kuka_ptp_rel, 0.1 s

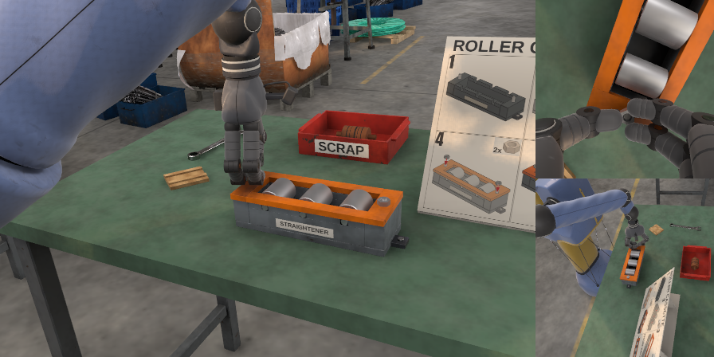R joints 130 29 -120 123 -64 24 -33, 622 -94 925, 0 0 -100, -83 -56 0, 3, tips 0 -14 158, 15 12 160, -15 11 161. Torso joints 514. Base. Camera 63 -713 1306, 63 65 -42, 69 -72 -8

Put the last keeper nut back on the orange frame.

PTP_REL {A1 -0.52, A2 0.22, A3 0.62, A4 0.01, A5 -0.60, A6 -0.26, A7 10.34}
GRIP(0.0)
SET_torso({t1 0.8})
